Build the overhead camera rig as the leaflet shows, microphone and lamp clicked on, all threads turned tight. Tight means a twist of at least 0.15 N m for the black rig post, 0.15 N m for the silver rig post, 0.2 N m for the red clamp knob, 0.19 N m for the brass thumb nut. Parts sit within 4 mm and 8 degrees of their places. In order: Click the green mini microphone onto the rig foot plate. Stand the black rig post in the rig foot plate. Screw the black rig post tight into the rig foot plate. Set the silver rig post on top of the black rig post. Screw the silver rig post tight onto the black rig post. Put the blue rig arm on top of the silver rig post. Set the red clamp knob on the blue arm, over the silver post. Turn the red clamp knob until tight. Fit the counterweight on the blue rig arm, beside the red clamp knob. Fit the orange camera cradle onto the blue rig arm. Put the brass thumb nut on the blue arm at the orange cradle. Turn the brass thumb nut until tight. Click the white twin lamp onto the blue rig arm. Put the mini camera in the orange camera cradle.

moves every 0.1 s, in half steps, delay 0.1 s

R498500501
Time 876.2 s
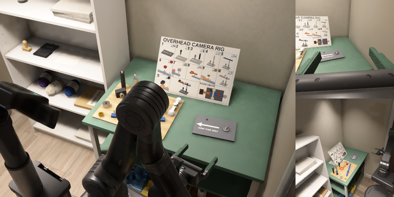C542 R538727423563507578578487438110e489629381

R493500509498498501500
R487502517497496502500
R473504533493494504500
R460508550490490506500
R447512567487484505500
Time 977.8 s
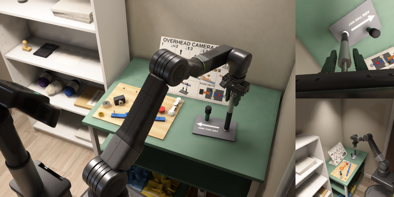C542 R584741502500600500416500555036e509654454

R497498499500388500500
R497498499499390498500
R499498498499390498500
R499498498500388500500
R499498498500388500500
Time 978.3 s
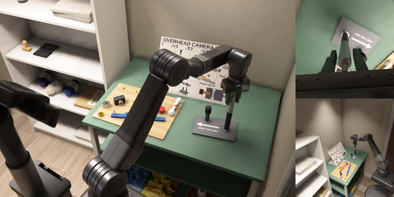C542 R584741502501600500406501466036e509654454

R497498499500388500500
R497498499499390498500
R497498499499390498500
R497498499500388500500
R497498499500388500500
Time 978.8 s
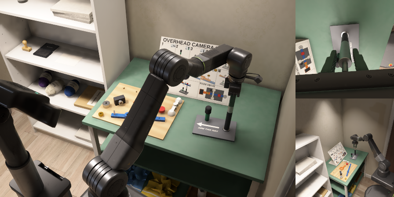C542 R584741502501600500482500402036e509654454

R499498498500390500500
R499498498500414500500
R499498498500458500500
hold
hold
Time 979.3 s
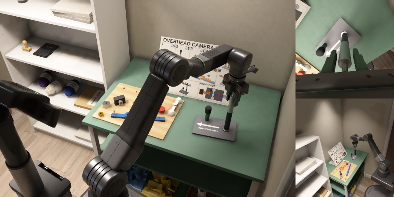C542 R584741502500600500550500413036e509654454

R497498499500500500464
hold
hold
hold
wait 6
R497500499502544499500
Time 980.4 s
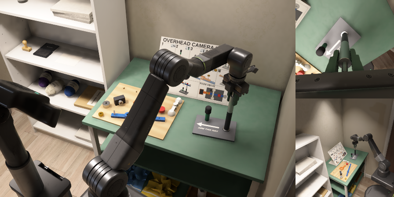C542 R584741502500600500550500413024e509654454

R497502499502588499500
R498504501500604500500
R498504501500606500500
R497506499502608499500
R497506499502608499500
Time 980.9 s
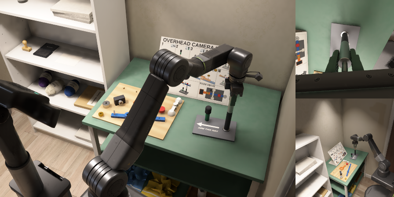C542 R584741502500600500472500404024e509654454

R498506501500606500500
R498506501502606499500
R498506501502606499500
R498506501502608499500
R498506501502608499500
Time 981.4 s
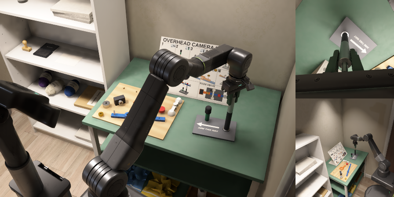C542 R584741502500600500408500462024e509654454

R498506501502606499500
R498506501502606499500
R498506501502608499500
R498506501502608499500
R498506501502606499500
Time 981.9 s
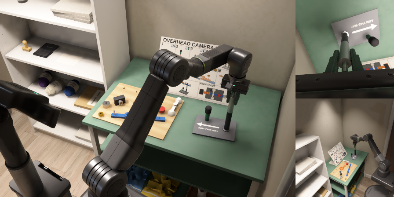C542 R583741502500600500424500565024e509654454

R498506501502606499500
R500506500502606499500
R500506500502608499500
R500506500502608499500
R498506501502608499500
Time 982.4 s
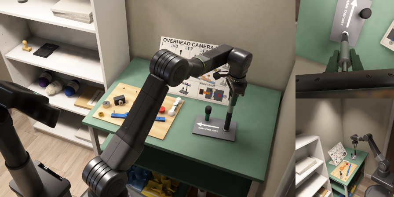C542 R584741502500600500512500599024e509654454

R498504501502602499500
R498504501502566499500
R498504501502526499500
hold
hold
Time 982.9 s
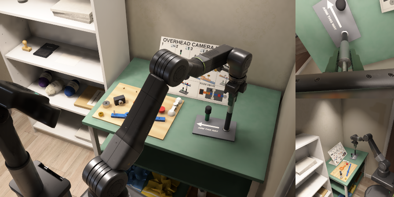C542 R584741502501600500564500577024e509654454

R498504501503504501518
hold
hold
R497502499
R496494498
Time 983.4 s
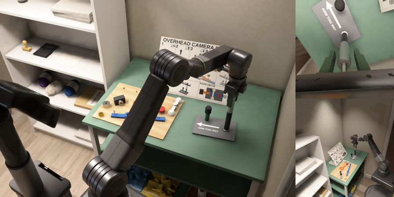C542 R584742502500600500565500576042e509654454

R496488498
R497482499
R500468500
R499454498
R497440499
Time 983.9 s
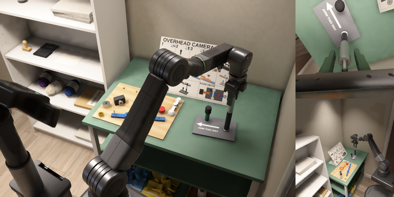C542 R584737502500600501565499576042e508652453

R496434500
R491436501
R482442501499498503500
R464456505502494508500
R443474511505492513500
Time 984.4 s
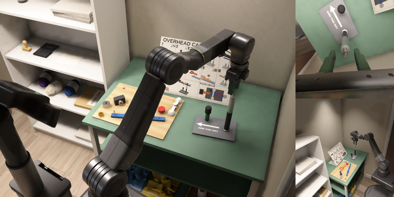C542 R582722502500600501565500576042e505650451

R420496515508490516500
R402514519510486520500
R394526522511484522500
R394532522511486522500
R393538520510486524500
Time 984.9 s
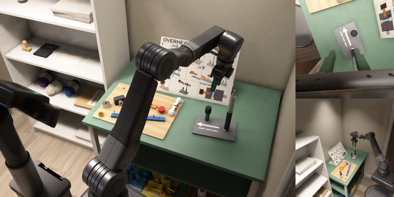C542 R558723507482598508554504584042e496642448

R393540520510484524510
R396542521510484524500
R397542520512486523500
R397542520512486523500
R397542520510484524500
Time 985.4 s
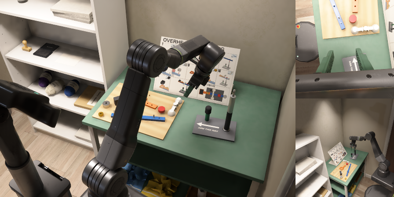C542 R529735513459591513541505591052e490641450

R399546518509484523500
R401546517511486522500
R401544517512486523500
R401544517510484524500
R401546517510484524500
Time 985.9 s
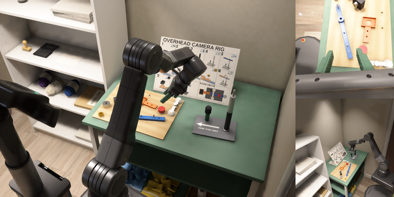C542 R502747518439578514526504596052e488644457

R401546517511486522500
R403546516509490518500
R404548515507492515500
R409546515505494509500
R416544515503496505500
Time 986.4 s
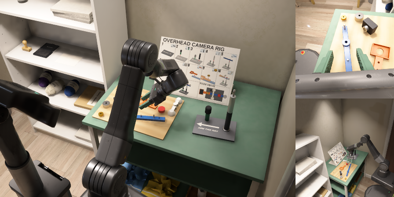C542 R476761524426566511515500599052e483650468

R433536512
R449528508
R467516503
R482508501
hold
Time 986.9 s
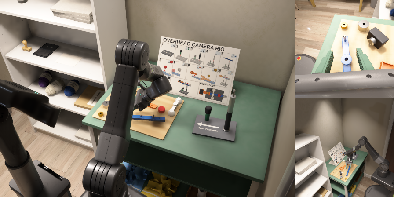C542 R461768526425565511514500599052e478653473

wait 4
R502498499
hold
hold
R501498497
hold
R501500497
R499510498
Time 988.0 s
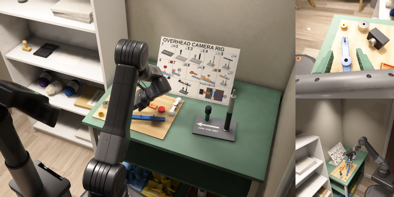C542 R461769526425565511514500599052e478653473

R499524498
R499538498
R499548498
R500546500
R500538500
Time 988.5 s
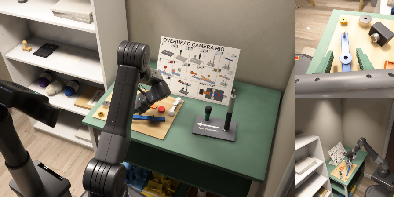C542 R461778527424565511514500599052e480660479

R499526498
R499514498
R501506497
hold
hold
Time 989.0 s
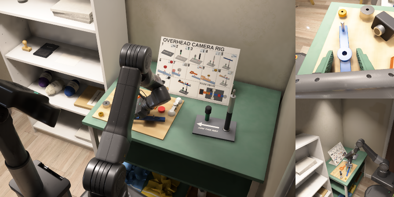C542 R461783527425565511514500599052e481663481

R499498498498500501460
R499498498498500501460
R499498498501500502460
R501498497501500502462
R501498497500500500500
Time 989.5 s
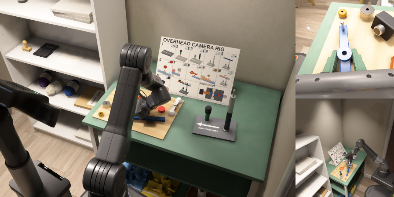C542 R461783527424564511514500599031e481663481

hold
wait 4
R499490498
R501482497
R505472492500496500500
R512462488500490500500
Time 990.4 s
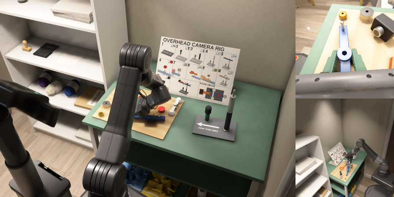C542 R461780526424564510513500599031e481661479

R519456481502482499500
R526454473500474500500
R533460466500468500500
R540464462500464500500
R544466460500462500500
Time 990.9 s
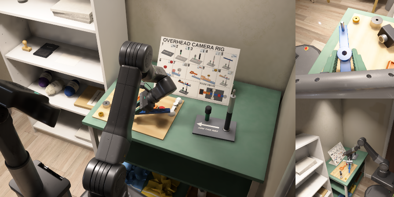C542 R469769519424564491489500599031e482657475

R545466462500462500500
R543468463500460500500
R544468464500460500500
R547468465500462500500
R549468466499462498500
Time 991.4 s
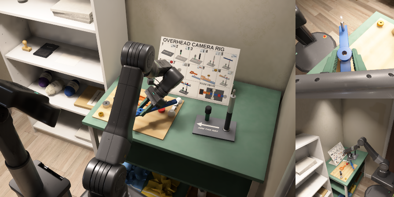C542 R482761509432564465454500589031e484657475

R549468468499462498500
R550468470500460500500
R551468472500462500500
R552468474500462500500
R552468474500462500500
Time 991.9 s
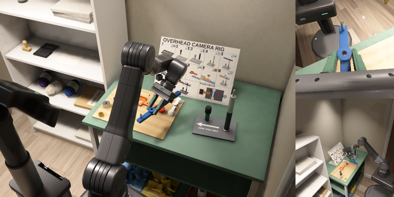C542 R496752502448564443426500567031e484657475

R553468475500460500500
R554468477500460500500
R555468479501462497500
R556468480501462497500
R556468480500462500500
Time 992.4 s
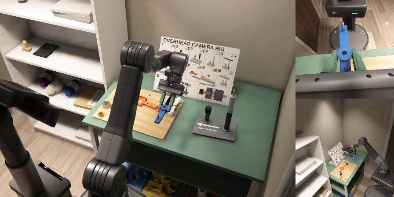C542 R511744496472565429407500537031e483656474

R557468482500460500500
R558468484500460500500
R557470487500462500500
R558470488502462499500
R559468490502462499500
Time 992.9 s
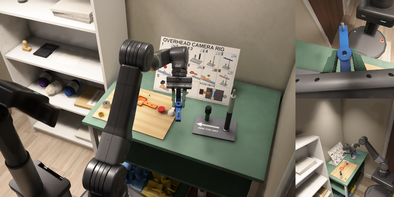C542 R526736493499565424400500502031e482653471

R558468491499462498500
R559470493499462498500
R560470495502460499500
R560470495502460499500
R558470496500462500500
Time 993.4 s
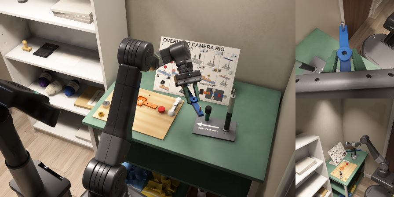C542 R541729491524565427405500469031e482649467

R557470498500462500500
R558470500500462500500
R558470503502462499500
R558470503502462499500
R558470503502462499500
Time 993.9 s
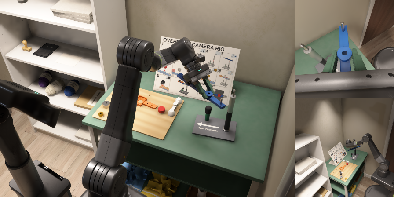C542 R559720492550564442424500435031e482643458

R559470504500462500500
R558470507500460500500
R555472507502462499500
R554472508502462499500
R552472509500464500500
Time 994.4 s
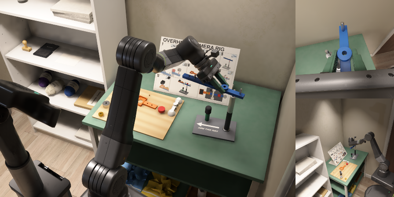C542 R573713494566564461448501414031e483639452

R546476507500468500500
R536480506502474499500
R524486504502482499500
R513490502500490500500
R504494500500496500500
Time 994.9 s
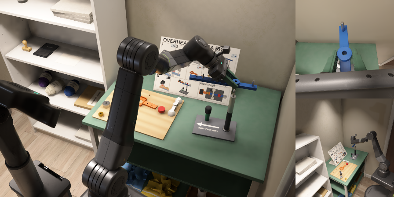C542 R583709496573564478470500404031e485636446

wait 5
R497498499
hold
hold
hold
R499510505
R502522515
